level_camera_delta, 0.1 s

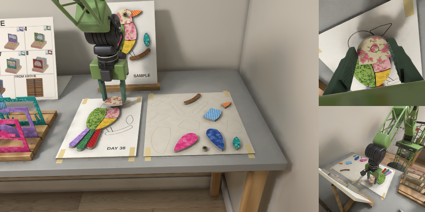R -174 471 752, 0 100 0, 99 0 -14, 57. Camera 503, -2 56 83, 100 4 0

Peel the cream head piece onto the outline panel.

R483506508500498500495
